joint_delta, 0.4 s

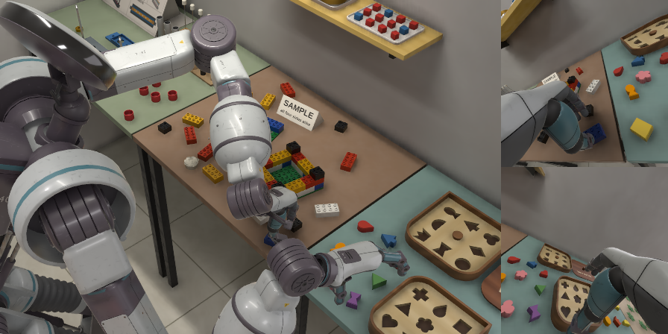R joints 38 31 33 133 38 -90 4, 599 -497 187, 37 -4 -93, 92 -11 37, 119, tips 21 -14 152, 30 130 154, 6 130 155. L joints 128 -1 -108 110 66 -104 144, 570 -181 60, 5 4 -100, -84 -54 -6, 41, tips 21 -28 153, 30 -88 155, 5 -88 155. Torso joints 378. Base. Camera 4 -1107 1281, 34 65 -68, 89 -46 -1

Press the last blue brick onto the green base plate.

R500500499500500501500500t500500500i500500500m500500500 L492500494498492502501501t500500500i500500500m500500500 B500500500
